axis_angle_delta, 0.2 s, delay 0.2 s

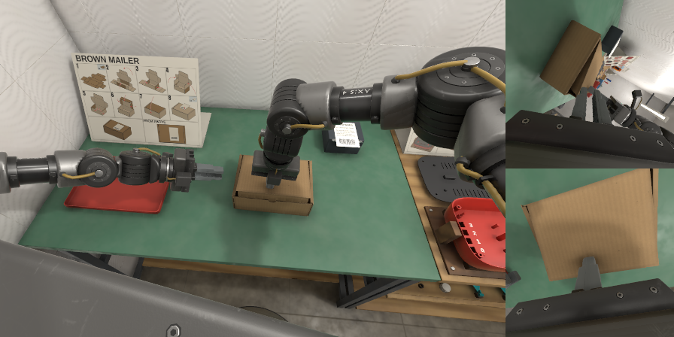R 489 59 116, 7 8 -99, 13 -99 -7, 0. L 476 205 134, 38 -86 -35, 36 -21 91, 12. Base. Head 14 54. Camera 122 17 694, 57 14 -81, 24 -97 0

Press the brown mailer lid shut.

right position: -0.2 0.0 -2.3; rotation: 0.10 -1.00 -0.02 0.1; gripper: 0.0
left position: 0.5 1.9 0.7; rotation: 0.96 0.04 -0.29 11.5; gripper: 0.8
base: 0.0 0.0 0.0
head: 0.0 -0.1
